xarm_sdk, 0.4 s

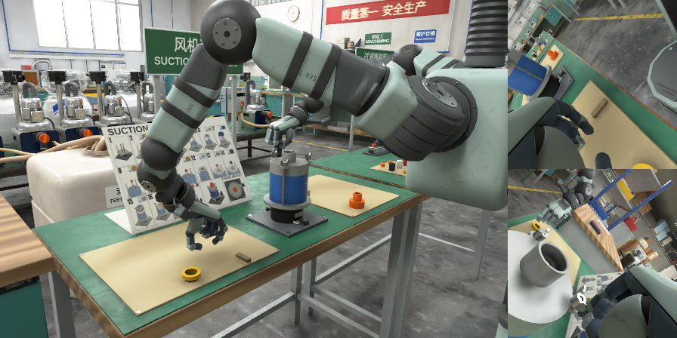R 564 -8 185, 6 29 -95, 16 94 30, 0, tips 18 37 67, 14 44 106, 5 37 62, -8 34 56. L 414 351 57, 0 0 -100, 4 100 0, 15, tips 14 -20 90, 14 -59 92, 6 -37 63, -8 -34 55. Base. Camera -164 769 416, 70 -67 -26, -69 -73 1
right.set_servo_cartesian([563.7, -8.5, 184.9, 162.7, 0.8, 170.4])
right.set_gripper_position(0)
right.move_thumb(17.6, 37.1, 67.3)
right.move_index(13.7, 44.1, 105.8)
right.move_middle(5.2, 36.9, 62.3)
right.move_ring(-8.2, 33.5, 55.8)
left.set_servo_cartesian([414.3, 351.2, 56.9, -179.8, 0.2, 177.8])
left.set_gripper_position(162)
left.move_thumb(14.2, -19.8, 90.5)
left.move_index(14.0, -59.0, 91.7)
left.move_middle(5.6, -36.6, 62.5)
left.move_ring(-8.4, -34.2, 55.0)
base.move(0.0, 0.0, 0.0)

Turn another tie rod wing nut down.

right.set_servo_cartesian([542.8, 2.1, 184.4, 162.8, 0.7, 170.4])
right.move_thumb(17.8, 37.3, 67.1)
right.move_index(13.9, 39.4, 104.6)
right.move_middle(5.2, 36.9, 62.2)
right.move_ring(-8.4, 32.9, 55.7)
left.set_servo_cartesian([413.9, 350.6, 57.4, -179.9, 0.2, 177.8])
left.set_gripper_position(165)
left.move_thumb(14.3, -19.8, 90.6)
left.move_index(14.0, -59.3, 91.5)
left.move_middle(5.6, -36.6, 62.2)
left.move_ring(-8.4, -34.2, 55.1)
base.move(-0.1, 0.1, 0.0)
